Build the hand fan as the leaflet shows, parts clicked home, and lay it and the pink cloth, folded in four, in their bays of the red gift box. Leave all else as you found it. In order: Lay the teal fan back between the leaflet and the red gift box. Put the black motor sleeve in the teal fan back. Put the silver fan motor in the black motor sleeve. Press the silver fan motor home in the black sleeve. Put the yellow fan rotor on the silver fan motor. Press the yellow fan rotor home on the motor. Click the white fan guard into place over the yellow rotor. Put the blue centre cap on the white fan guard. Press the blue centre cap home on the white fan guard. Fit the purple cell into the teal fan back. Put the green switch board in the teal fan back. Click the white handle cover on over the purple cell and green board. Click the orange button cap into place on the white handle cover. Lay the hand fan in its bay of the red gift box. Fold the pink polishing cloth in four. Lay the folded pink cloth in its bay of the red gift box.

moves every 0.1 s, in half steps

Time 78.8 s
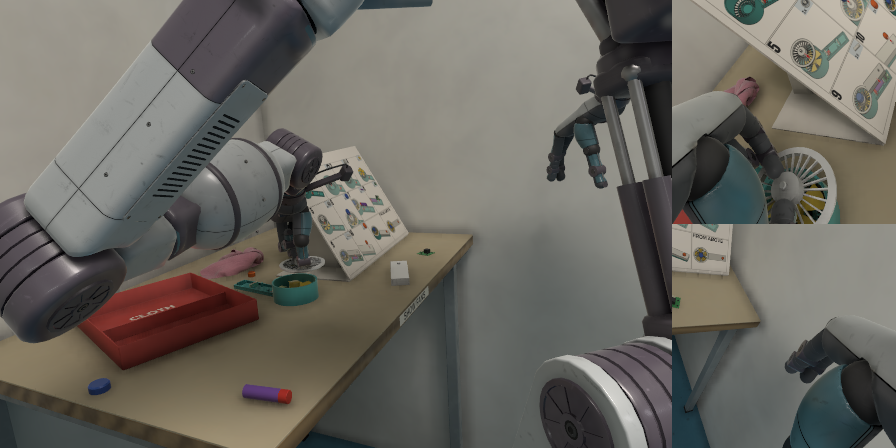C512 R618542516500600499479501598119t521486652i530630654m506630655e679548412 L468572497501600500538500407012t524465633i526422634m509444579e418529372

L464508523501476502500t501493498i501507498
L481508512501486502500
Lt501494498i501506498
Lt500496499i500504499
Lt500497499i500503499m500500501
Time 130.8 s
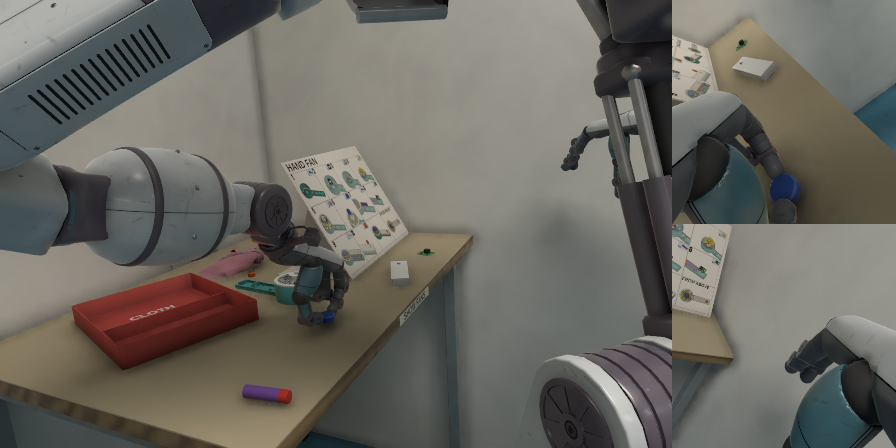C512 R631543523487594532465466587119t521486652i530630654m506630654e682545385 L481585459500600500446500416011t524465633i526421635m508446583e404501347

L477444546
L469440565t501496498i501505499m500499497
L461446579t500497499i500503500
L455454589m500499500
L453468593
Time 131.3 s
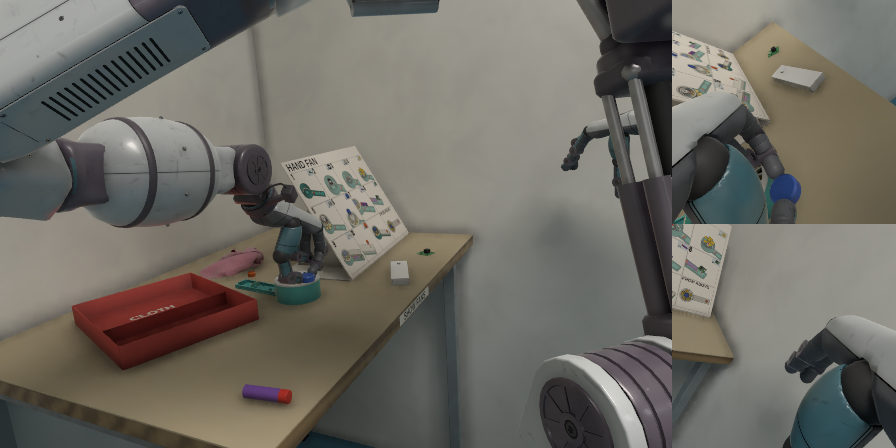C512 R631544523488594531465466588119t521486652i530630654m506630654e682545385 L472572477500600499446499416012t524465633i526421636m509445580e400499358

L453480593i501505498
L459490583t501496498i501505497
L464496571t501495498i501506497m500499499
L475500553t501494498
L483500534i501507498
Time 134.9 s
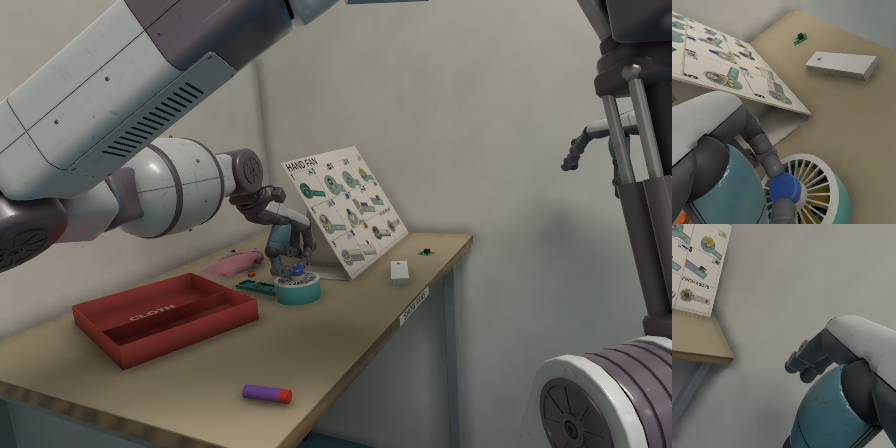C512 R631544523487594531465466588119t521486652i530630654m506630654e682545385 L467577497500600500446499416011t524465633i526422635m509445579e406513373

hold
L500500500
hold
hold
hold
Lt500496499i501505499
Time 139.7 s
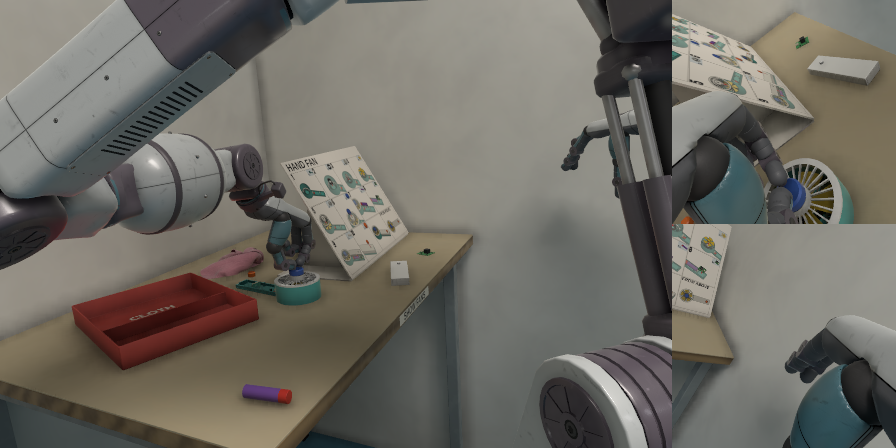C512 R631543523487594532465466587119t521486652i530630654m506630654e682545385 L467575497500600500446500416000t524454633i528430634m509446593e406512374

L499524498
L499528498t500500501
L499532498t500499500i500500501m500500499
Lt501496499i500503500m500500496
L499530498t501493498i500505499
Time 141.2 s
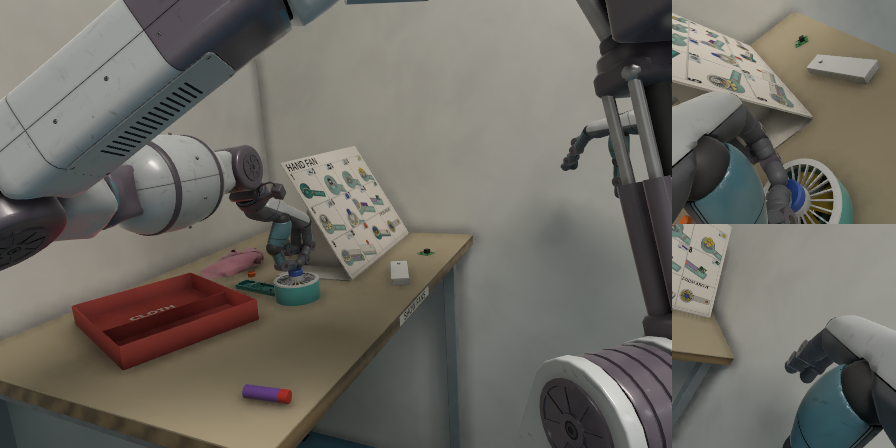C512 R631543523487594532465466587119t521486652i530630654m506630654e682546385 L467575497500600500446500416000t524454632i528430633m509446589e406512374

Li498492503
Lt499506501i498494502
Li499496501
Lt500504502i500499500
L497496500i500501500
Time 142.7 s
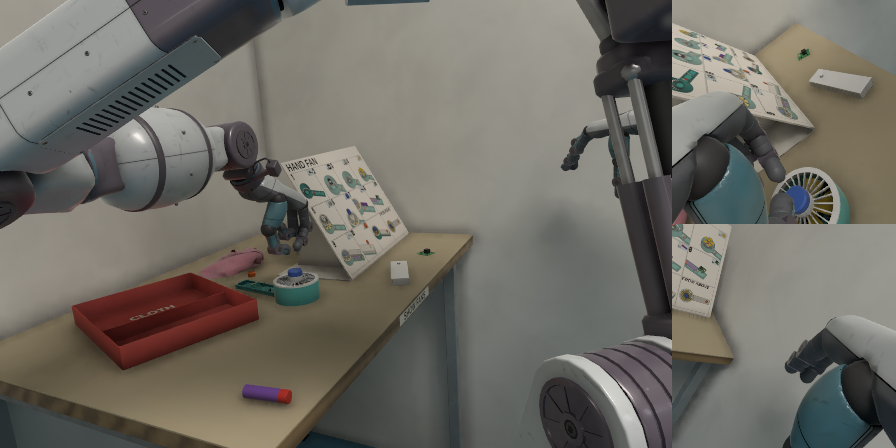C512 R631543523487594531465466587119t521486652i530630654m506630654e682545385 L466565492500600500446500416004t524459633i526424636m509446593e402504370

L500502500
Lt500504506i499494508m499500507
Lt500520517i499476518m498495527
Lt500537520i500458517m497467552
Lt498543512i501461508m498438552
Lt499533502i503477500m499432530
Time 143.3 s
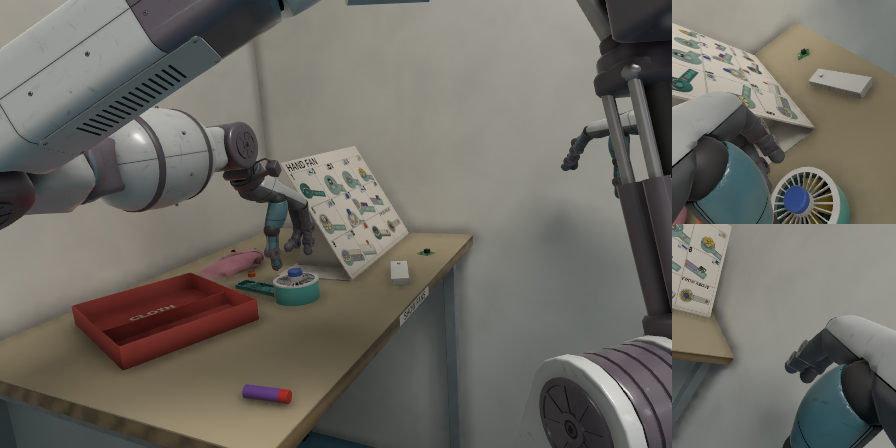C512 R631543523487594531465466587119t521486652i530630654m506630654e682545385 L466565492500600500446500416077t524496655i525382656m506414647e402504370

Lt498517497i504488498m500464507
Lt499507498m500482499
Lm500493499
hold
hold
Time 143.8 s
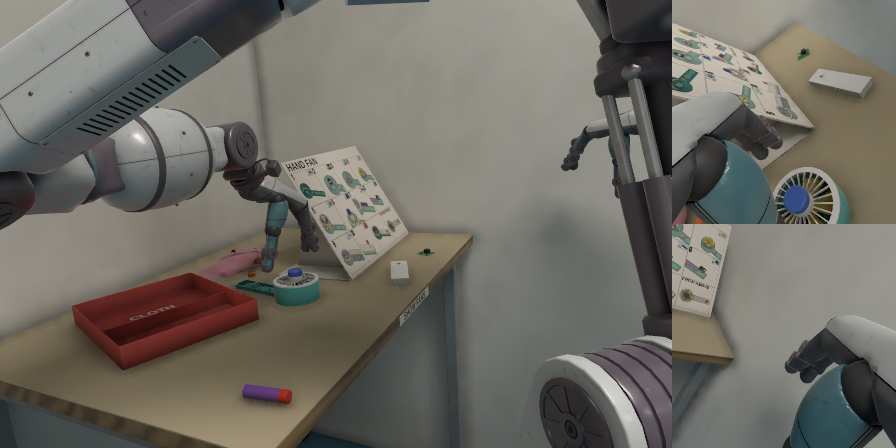C512 R631543523487594531465466587119t521486652i530630654m506630654e682545385 L466565492500600500446500416119t522513652i529370653m506371654e402504370

L497502487t500498501i500505501m500502500
L494504469t500494501i500508501m500506500
L486508443500498500500t500491501i500510501m500509500
L479510422t500489501i501510500m500510500
L476512407500498500500t500489500i501510500m500511500
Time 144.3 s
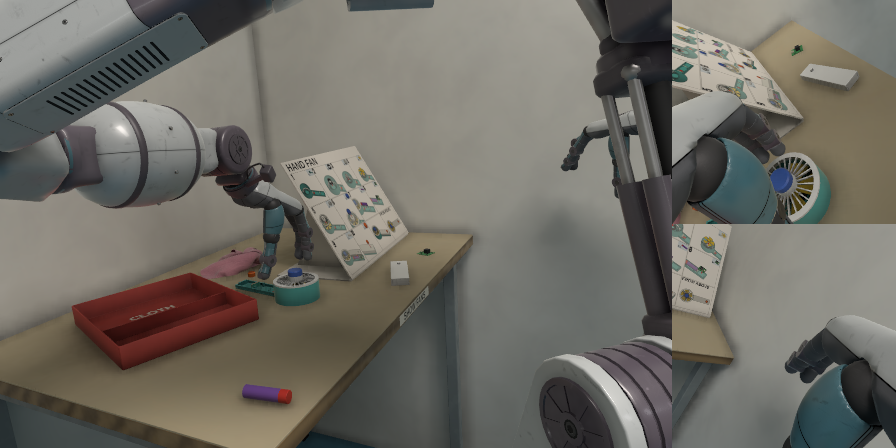C512 R631544523487594531465466587119t521486652i530630654m506630654e682545385 L464566482500600500447500415104t522505653i530382655m506380654e398494362

L476512405t500493500i500510500m500511500
L478514408i500510500m500511500
L482512415498498501500t499499498i500510500m500511500
L485512420t499495500i500510500m500511500
L495516415t500491500i500511500m500510500e487356535
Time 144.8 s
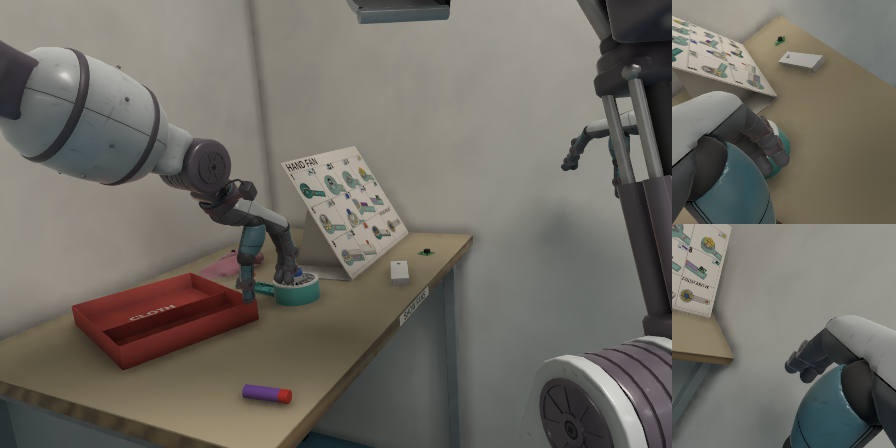C512 R631543523487594532465466587119t521486652i530630654m506630654e682545385 L459569460499600500448499415077t521496653i530399655m506398654e390455357

Re498498497 L500518406499498498500t500490500i500511500m500510500e499392518
Re499500498 L507518403t500489500i500511500m500511500e504434492
Re500504500 L512520399499496498500t500489500i500505500m500511500e506460478
L518516400t500489500i500505500m500505500
L521520400497496500500t500489500m500503500
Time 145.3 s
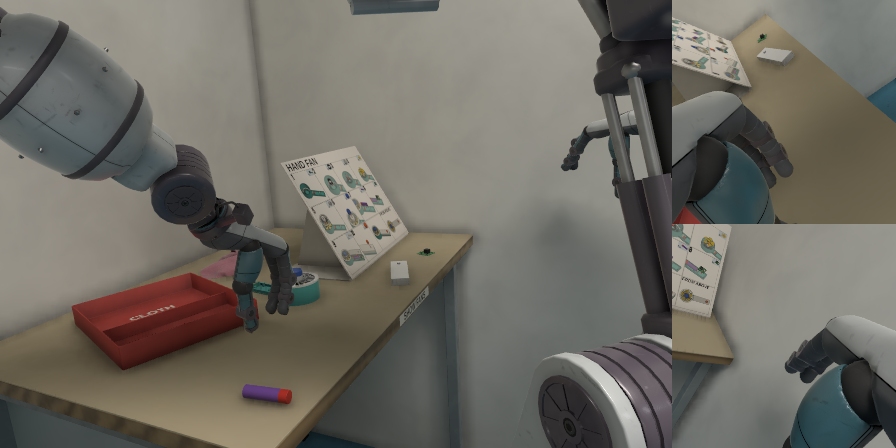C512 R631543523487594532465466587119t521486652i530630654m506630654e682545385 L461573437500600500449500414046t521479653i530412655m506413654e390439356

L519520398497494500500t500499500i500501500
L511512395498490501500t500497499i500505499m500503499
L502502389498486501500t500499500i500501500m500501500
L490492393500484500500t500495500
L483488404499484498500t500496500
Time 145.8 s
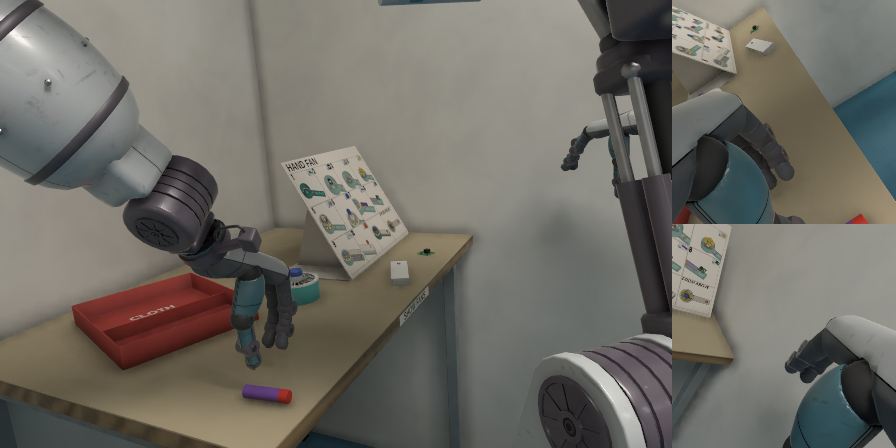C512 R631544523487594531465466587119t521486652i530630654m506630654e682545385 L462574411499600500458500409037t521473653i530416655m506415654e394431345

L484490428499486498500t500495499i500502499m500501499
L487494451499490498500t500500501i500499500m499500500
L493498475t500499500i500501500
L495500491498498501500t500494499i500503499m500502500
Lt500499500i500499500m501500500
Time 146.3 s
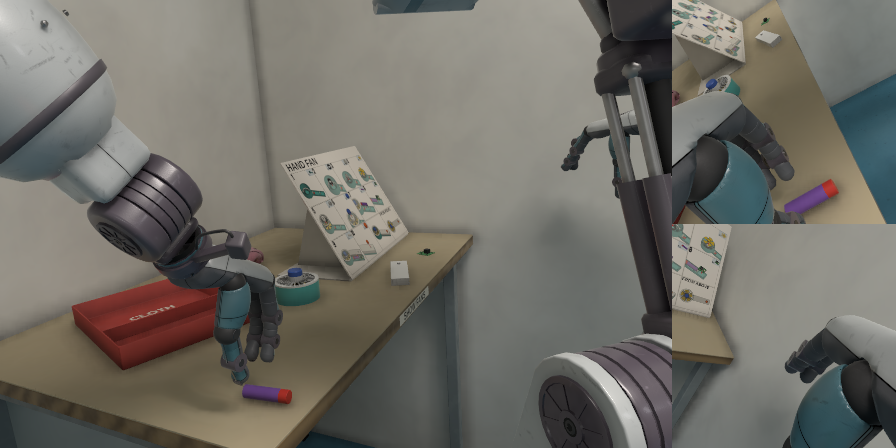C512 R631544523487594531465466587119t521486652i530630654m506630654e682545385 L460573400500600500465500406032t521469653i530417654m505416654e397424338

Lm500499500
hold
L502502499
L506508501
L510516503
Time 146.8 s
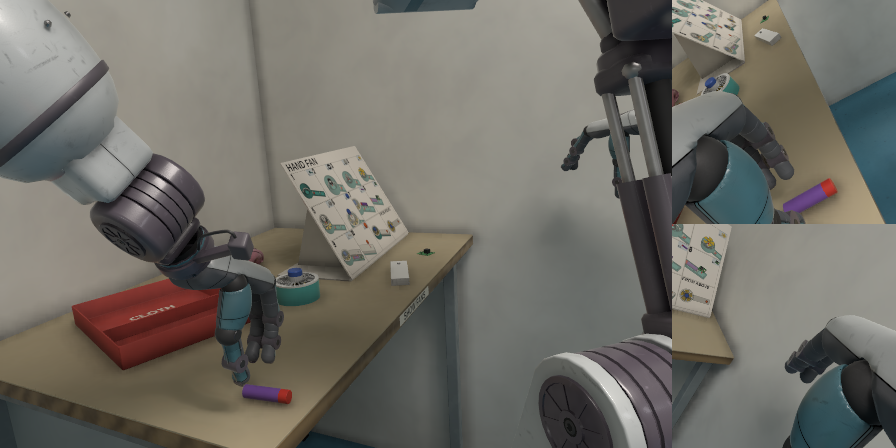C512 R631543523487594531465466587119t521486652i530630654m506630654e682545385 L461573399500600500465500406034t521469653i530415654m505415654e397425338

L515526506500502500500
L516532508
L515536506
L510536503
L506534501
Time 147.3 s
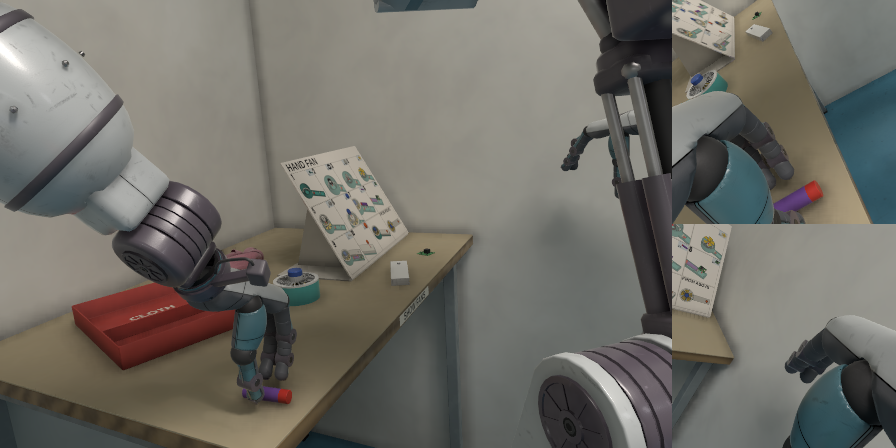C512 R631544523487594531465466588119t521486652i530630654m506630654e682545385 L464581401500600500464500407034t521469653i530415654m505415654e394435343

L503526500
L500516500
L497514500
hold
Lt501500500
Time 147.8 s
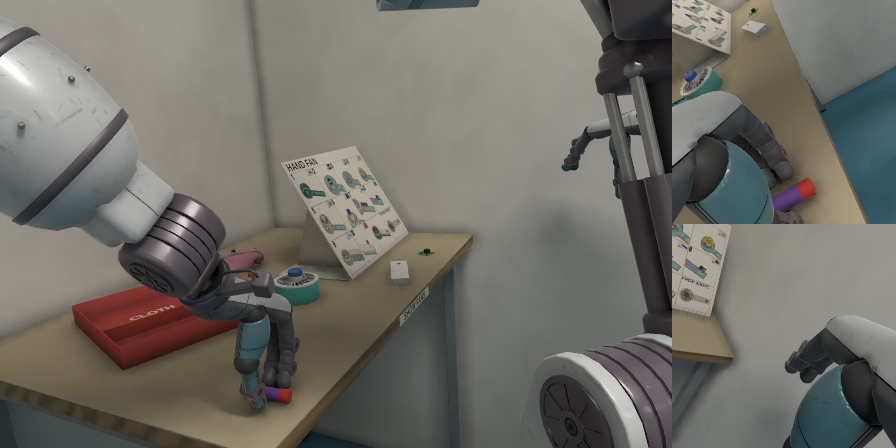C512 R631544523487594531465466588119t521486652i530630654m506630654e682545385 L464583401500600499464499407034t520469653i530415654m505415654e393438344

L497514500502500499500
Lt502500500
hold
Li500499500
L497510500t501496500i500502500m500501500
L497504500t502491499i500505499m500503499
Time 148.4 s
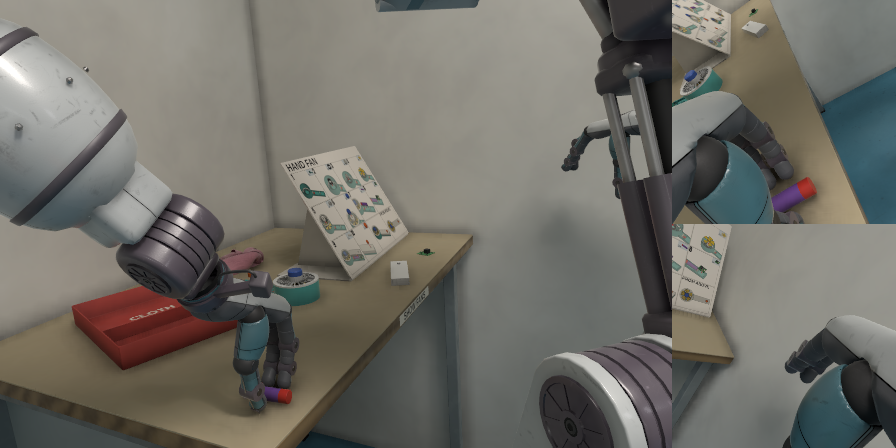C512 R631544523487594531465466588119t521486652i530630654m506630654e682545385 L464584401500600499464499407034t521469653i530415654m505415654e393438344

L498502501t502485497i500510498m501505499
Lt502478494i500513497m501507498
Li500510497m500506498
L500498500t501489497i500509498m500505499
L499492498m500505499
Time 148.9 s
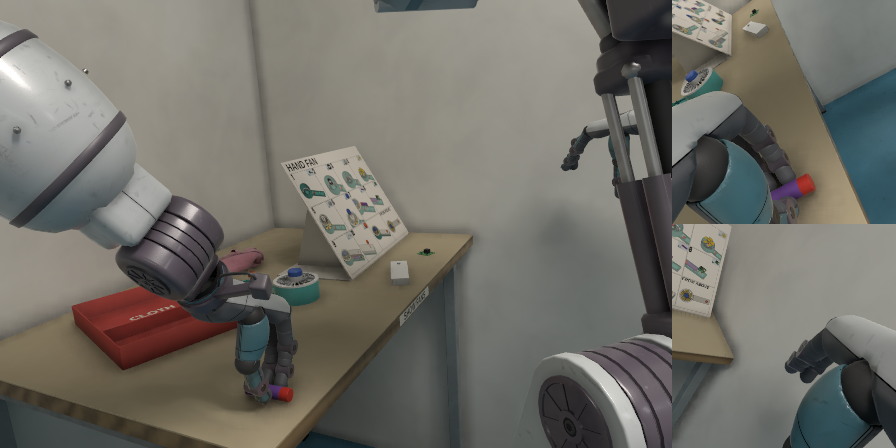C512 R631543523487594531465466587119t521486652i530630654m506630654e682545385 L464584401500600500464500407012t522455650i530424653m506421653e393438344

L500484500t502489497i499510498
L499474511t502487496i499510497m500505499
L499466524500502500500i500511497m500505499
L494462548t502486496m500505499
L489464570500504500500m500506499
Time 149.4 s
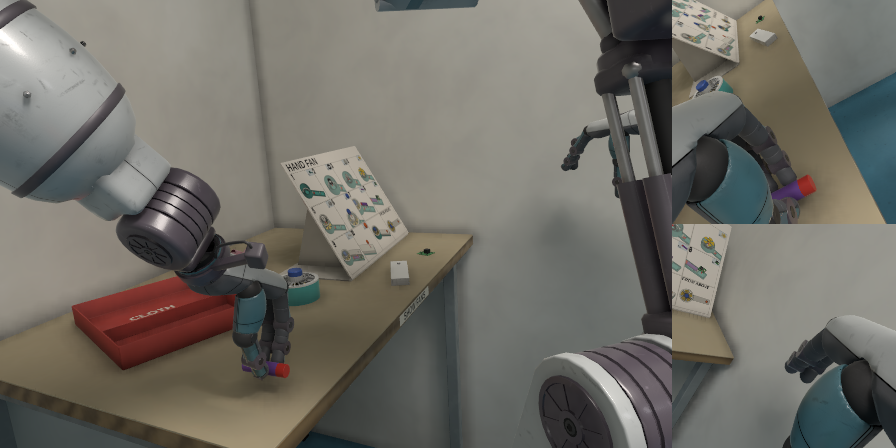C512 R631543523487594532465466587119t521486652i530630654m506630654e682545385 L463576407500600500463500407012t522456651i530425654m506423654e394433343

L489468593500504500500t502485495i499511496m500506498
L487472604500504500500
L487476610500504500500
L485476611502504499500
L482476610502504499500
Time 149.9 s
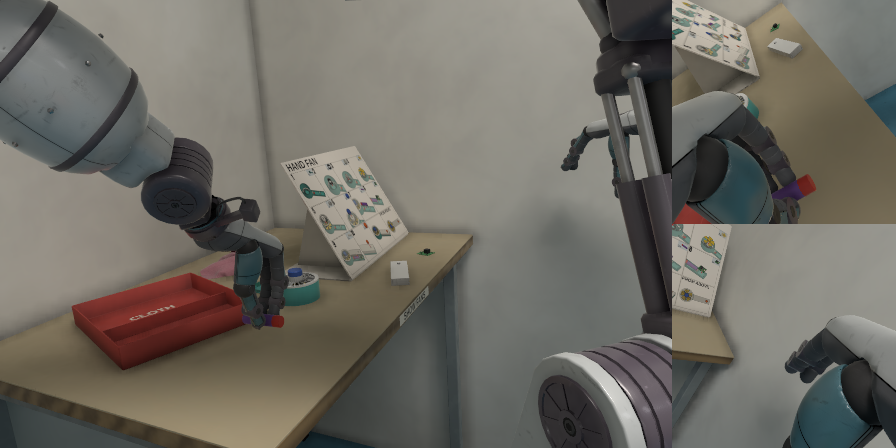C512 R631544523488594531465466588119t521486652i530630654m506630654e682545385 L459570434500600499460500409011t522456651i529425653m506423654e392434351

L481474612502506499500e491522543
L480474610501506502500e491526543
L481476612501504502500e489542534
L480474610503504500500e494568512
L479480606503504500500e498608491
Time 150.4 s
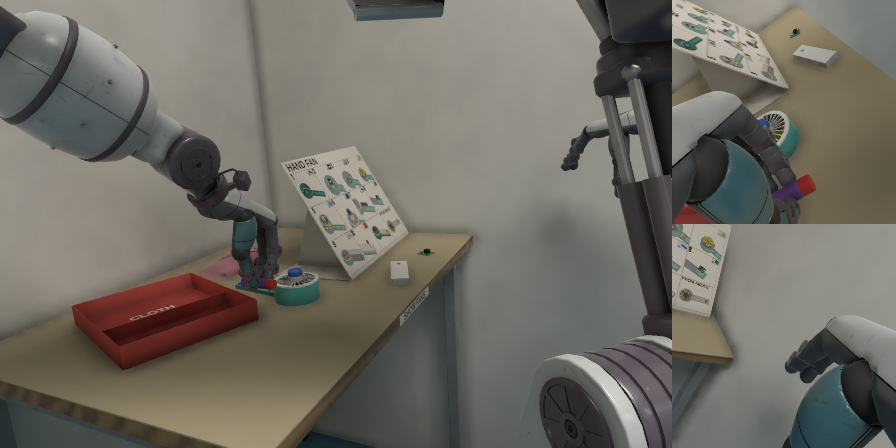C512 R631544523488594531465466588119t521486652i530630654m506630654e682546385 L454565461500600499455499411011t522456651i529425653m506423654e389444360

L482484600503506500500e508648481
L486490592503508500500e519664488
L488502585500508500500
L493508595503510500500
L496514605503512500500
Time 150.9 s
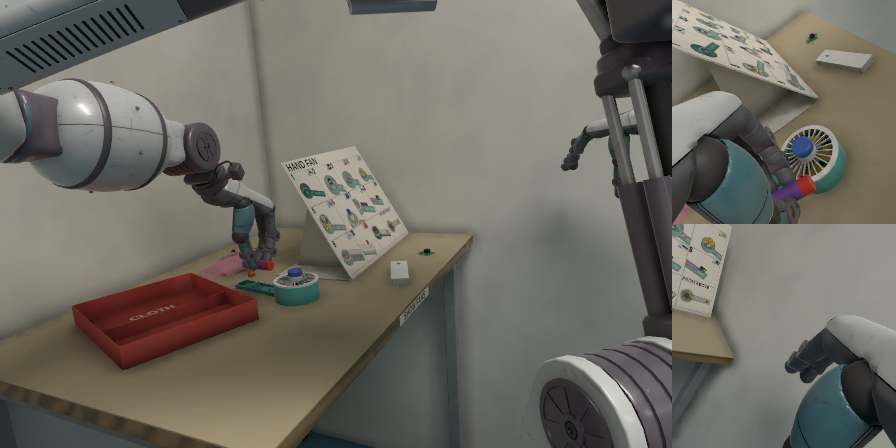C512 R631543523488594531465466587119t521486652i530630654m506630654e682546385 L451564482500600500450500414011t522456651i529425653m506423654e394483359

L498524608501514502500
L500528607500514500500
L500528594501512502500
L501528578501508502500
L499522554501506502500
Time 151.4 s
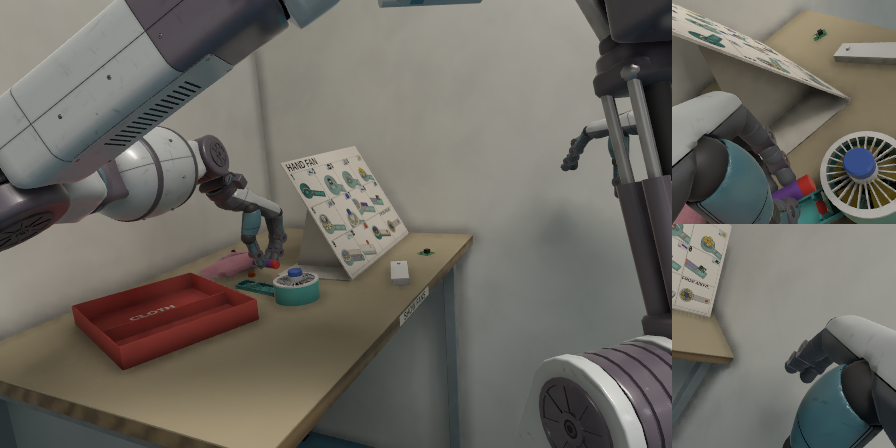C512 R631544523488594531465466588119t521486652i530630654m506630654e682546385 L451571507500600499440500420011t522456651i529425653m506423654e404509380

L499518534
L498510517501502502500
hold
hold
hold
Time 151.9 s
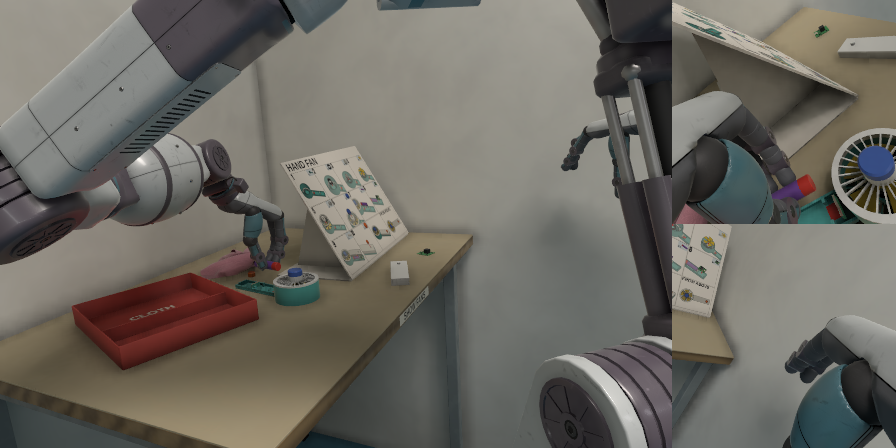C512 R631544523487594531465466588119t521486652i530630654m506630654e682546385 L451573512500600500439500421011t522456651i529425653m506423654e406512385

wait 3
L497500500
hold
hold
L500498500
hold
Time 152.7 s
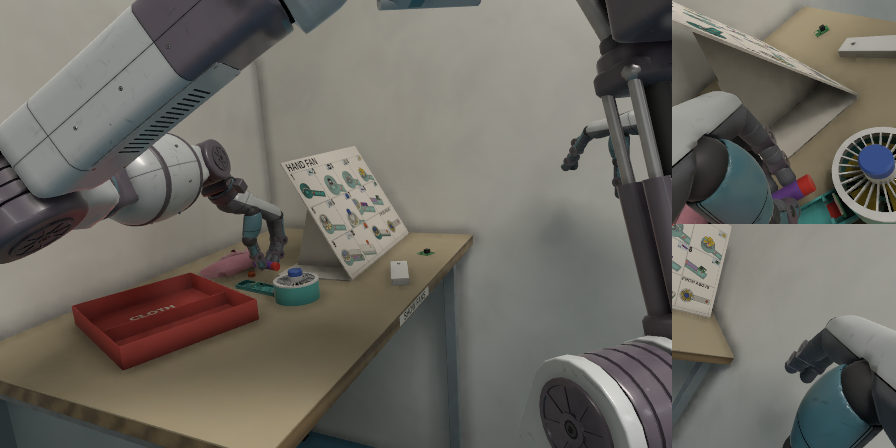C512 R631544523487594531465466588119t521486652i530630654m506630654e682546385 L451573512500600500439500421011t522456651i529425653m506423654e406512384

hold
L499504496501500502500t501484495i500512496m501506498
L497508492502500503500
L494512489504500505500
L493516488505498506500
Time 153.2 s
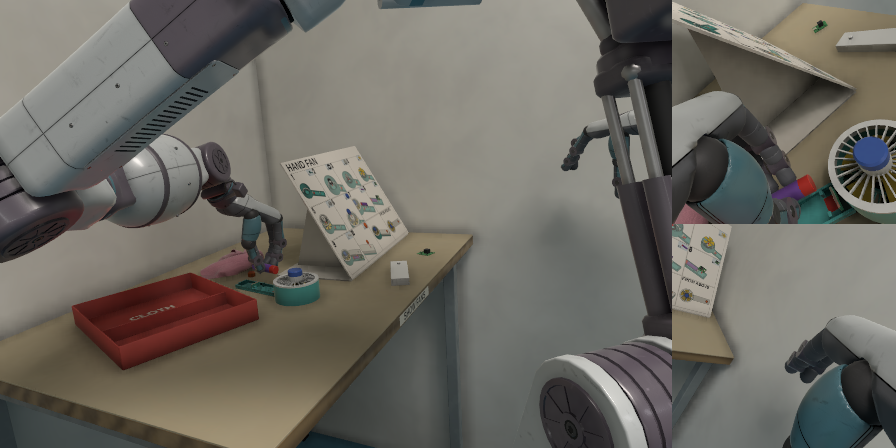C512 R631544523487594531465466587119t521486652i530630654m506630654e682546385 L450575510497600502439500421011t522456652i530425653m506423654e406512383

L496522488505498506500
L497524492504500505500
L499520496
L499514498
hold
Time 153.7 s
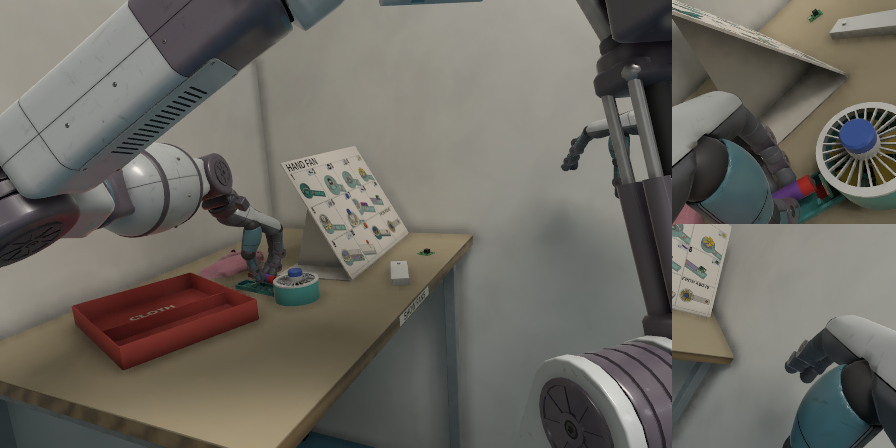C512 R631544523487594531465466588119t521486652i530630654m506630654e682546385 L449580509495600504439500421011t522456652i530425653m506423654e406512380

L500502500
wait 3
L500502500
hold
L500504500
L500506500
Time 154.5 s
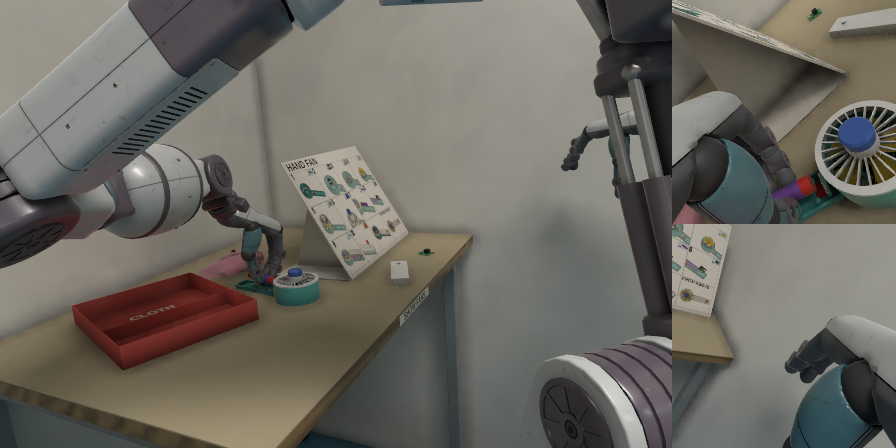C512 R631544523487594531465466588119t521486652i530630654m506630654e682546385 L449580509495600504439500421011t522456652i530425653m506423654e406512380

L500510500
L500510500
L500510500
L500508500
L500500500
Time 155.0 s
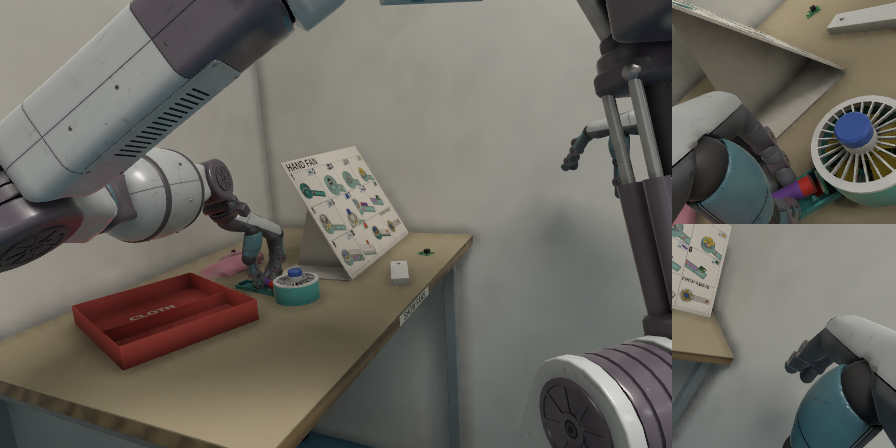C512 R631543523487594531465466587119t521486652i530630654m506630654e682546385 L449582509495600504439500421011t522456652i530425653m506424654e407513380

hold
hold
hold
hold
hold
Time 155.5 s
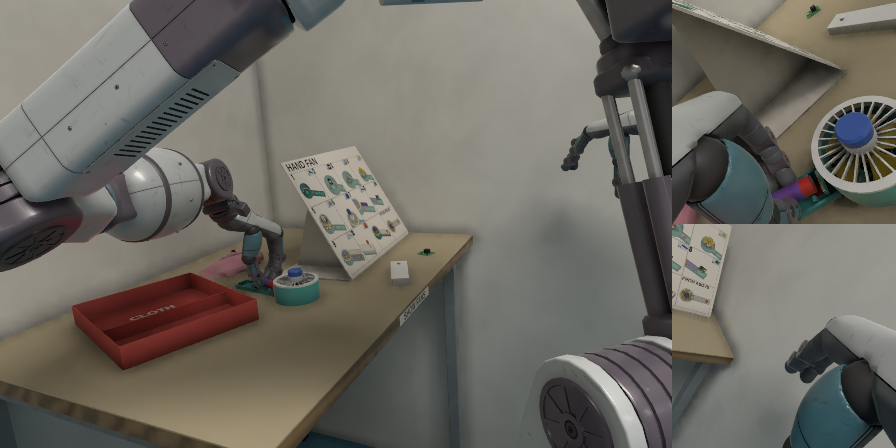C512 R631544523487594531465466588119t521486652i530630654m506630654e682546385 L449582509495600504439500421011t522456652i530425653m506424654e407513380

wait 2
L502500499
L505502496
L505502496
L505502496
L503502498499500498500
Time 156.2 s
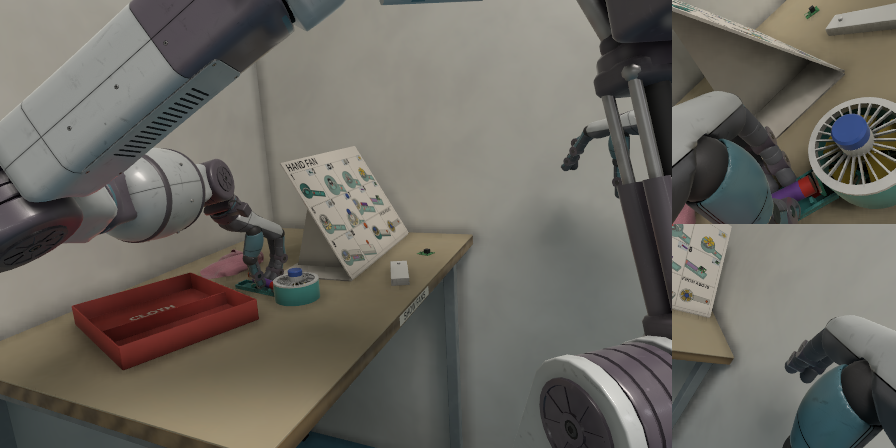C512 R631544523487594531465466587119t521486652i530630654m506630654e682546385 L450582508495600504439500421011t522456652i530425653m506424654e407513380

L502502499496500495500
L500500500495500494500
L498500501496500495500
L498502501496500495500
hold
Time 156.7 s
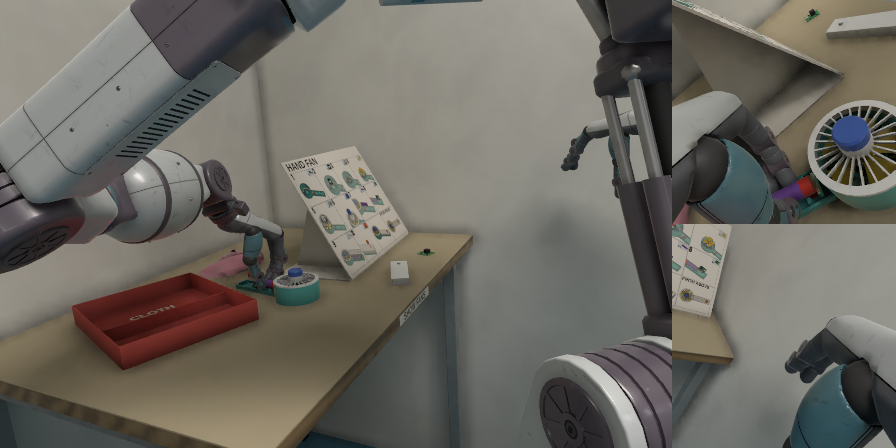C512 R631544523487594531465466588119t521486652i530630654m506630654e682546385 L450582508498600501439500421011t522456652i530425653m506423654e407514381

L498502501
L498502501499500498500
hold
hold
L500500500
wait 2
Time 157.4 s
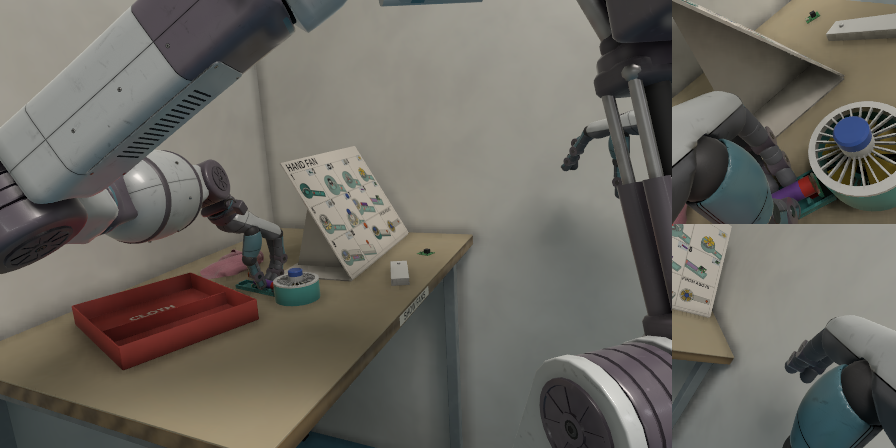C512 R631544523487594531465466588119t521486652i530630654m506630654e682546385 L450582508500600500439500421011t522456652i530425653m506424654e407514381

L500498500t502487496i500509497m500505498
Lt500496499i500503499m500502499
Lt500501500i500499500m500499500
hold
Li500499500m500499500
Lt500500499i500499500m500499500
Lt500501500i500498500m500498500
Li500499500
Lt500501500
L500496500t500502500
L500490500t500504501i500499501
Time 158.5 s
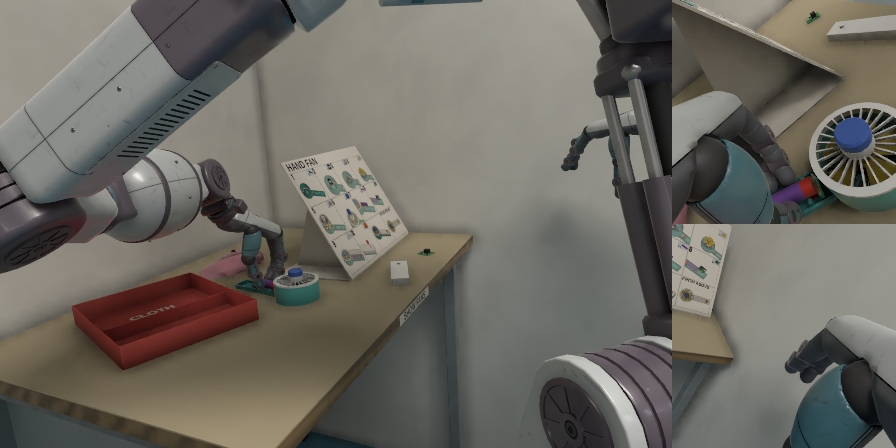C512 R631544523487594531465466588119t521486652i530630654m506630654e682546385 L450582508500600500439500421018t522460652i530422654m506420654e407514381

L498482501t500504501i500498501m500499500
L500480503t500503501
L498484504i500499500
L498490504t500502500i500499500
Lt500501500
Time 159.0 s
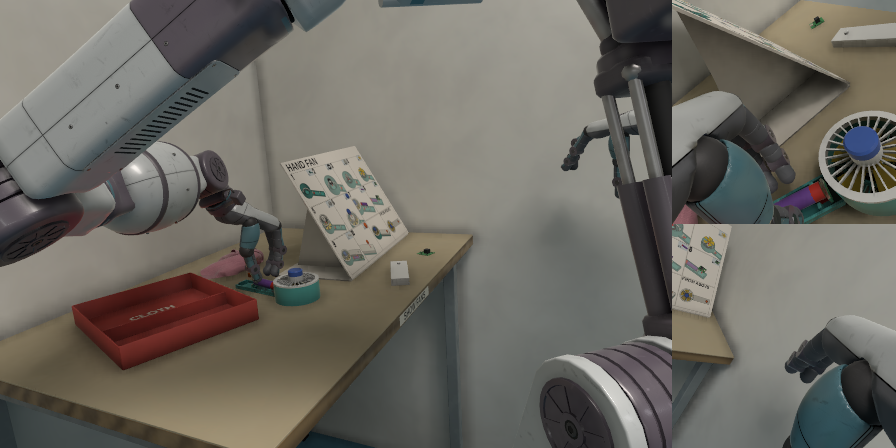C512 R631544523487594531465466588119t521486652i530630654m506630654e682546385 L450578509500600500439500421024t521464653i530420654m506419654e406512381

hold
Lt500499500i500501500m499501500
Lt500496500i500505500m499504500
hold
Lt500497500i500505500m500504500
Lt500497500i500505500m500504500
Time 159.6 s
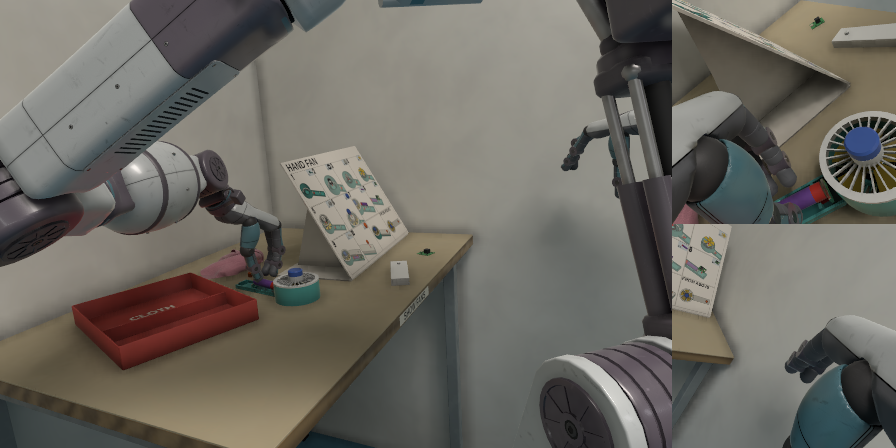C512 R631544523487594531465466588119t521486652i530630654m506630654e682546385 L450578509500600500439500421016t522461653i530425655m505423654e406512382

Lt500497500i500505500m500504500
Lt500497500i500504500m500504500
Lt500497500m500504500
Lt500497500
Lt500499500m501500500
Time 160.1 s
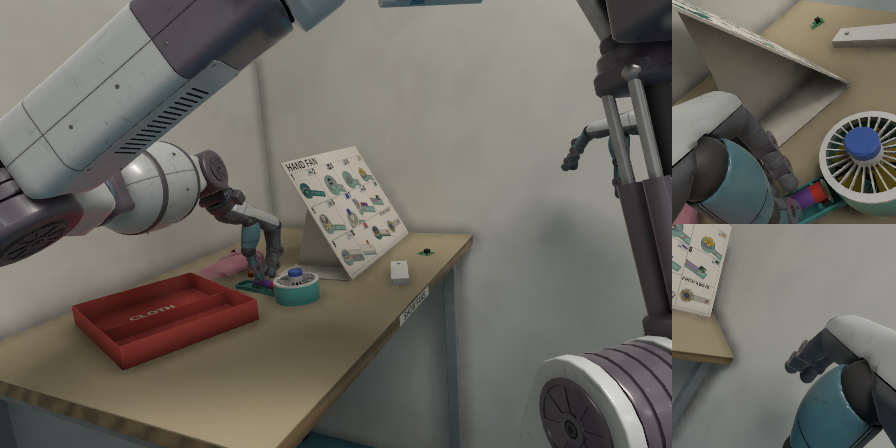C512 R631544523487594531465466588119t521486652i530630654m506630654e682546385 L450578509500600500439500421006t522456653i530430655m505430654e406512382

Lt500496499i500504499m500501500
Lt499500500i501500500
Lt499500500i500501500m500501500
L500502500t501493498i500504498m500502499
L500504500t500501501i500499500m500499500
L500510500t500500501i500499500m500501500
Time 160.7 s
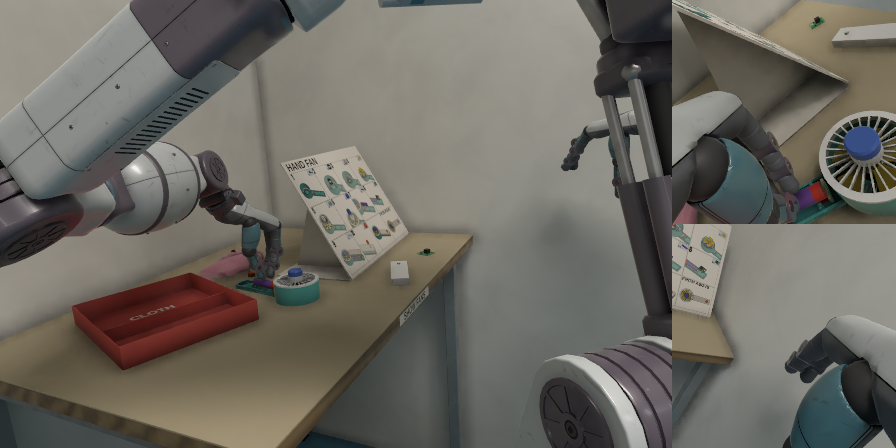C512 R631544523487594531465466587119t521486652i530630654m506630654e682546385 L450578509500600500439500421000t522452652i530434653m506431654e406512382

L500514500t500496499i500502500m500502500
L500516500t500500501i500498500m500499500
L500518500t500501501i500498501
L500522500t500502501i500497501
L500522500
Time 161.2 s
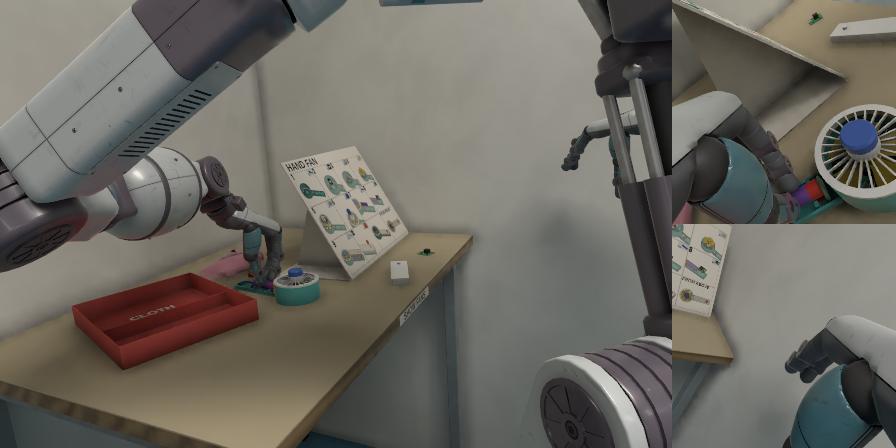C512 R631543523487594532465466587119t521486652i530630654m506630654e682546385 L450581509500600500439500421004t521454654i530430655m506430654e407514382

L500520500m500500501
L500520500
Lt501497499
hold
Lt501495499
Lt501494498
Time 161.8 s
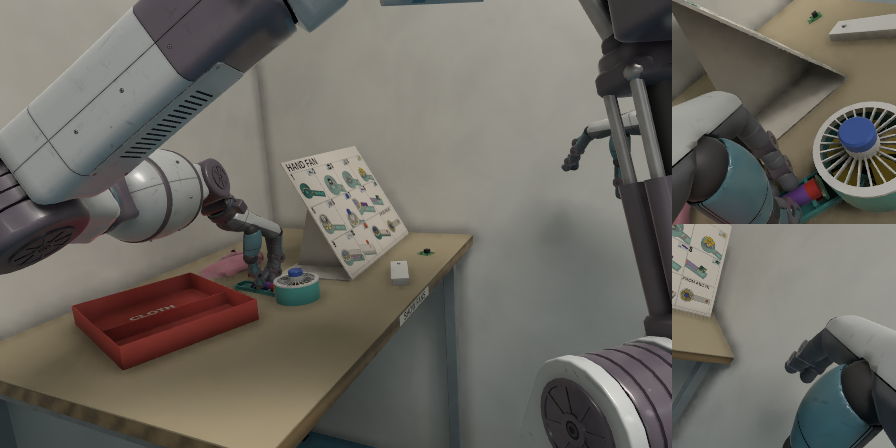C512 R631544522487594531465466588119t521486652i530630654m506630654e682546385 L450582509500600501439500421007t521458654i530430655m506430654e407514382

Lt501493498
L499512498i499501499
L499502498t501492498
L499498498t501496498i499497499m501495501
L500498500i500496500m501494501
Lt501498499i500496500
